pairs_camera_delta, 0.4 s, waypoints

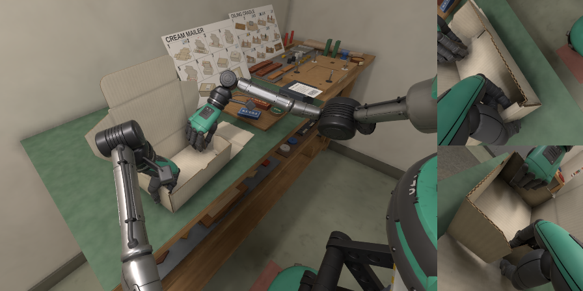R -52 1 705, -14 73 66, -64 44 -63, 4, tips 18 40 121, 20 60 124, 4 57 125, -13 55 121, -28 57 109. L -145 131 548, -22 85 48, -58 28 -77, 0, tips 15 -33 123, 18 -52 121, 6 -46 62, -10 -44 56, -22 -42 51. Base. Camera 477, -1 -76 -65

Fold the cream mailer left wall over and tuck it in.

R: position x=+2 y=+15 z=+16 rotation rx=+0.3 ry=+0.8 rz=-1.3 grip=+2 thumb thumb_x=-3 thumb_y=-2 thumb_z=+1 index index_x=+1 index_y=-2 index_z=+0 middle middle_x=+0 middle_y=-1 middle_z=+0 ring ring_x=+0 ring_y=+0 ring_z=+0 little little_x=+0 little_y=+0 little_z=+0 | L: position x=-4 y=-5 z=-7 rotation rx=-1.7 ry=-0.5 rz=-0.2 grip=-1 thumb thumb_x=+3 thumb_y=-22 thumb_z=-8 index index_x=+1 index_y=+10 index_z=-4 middle middle_x=+0 middle_y=+0 middle_z=+0 ring ring_x=+0 ring_y=+1 ring_z=+1 little little_x=+0 little_y=+0 little_z=+1 | base forward=+0 left=+0 turn_left=+0.0
